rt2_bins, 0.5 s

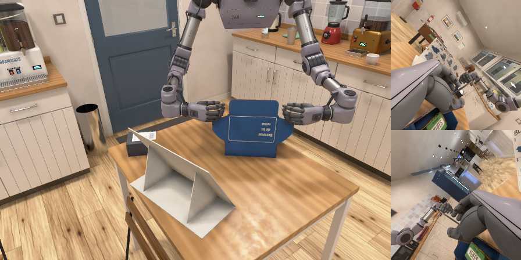R 416 -156 270, -44 90 0, 90 44 2, 26, tips 15 27 124, 22 68 125, 5 67 125, -13 67 122, -33 69 109. L 449 131 271, -64 -77 -1, -77 64 -2, 26, tips 15 -26 124, 22 -67 125, 5 -67 125, -13 -68 122, -33 -69 109. Base. Camera 1537 -213 810, -86 -4 -51, -3 100 -4

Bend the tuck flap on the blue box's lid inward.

0 133 169 128 128 128 128 186 128 128 128 128 128 128 128 128 128 128 128 128 128 128 128 124 91 128 128 128 128 185 128 128 128 128 128 128 128 128 128 128 128 128 128 128 128 128 128 128
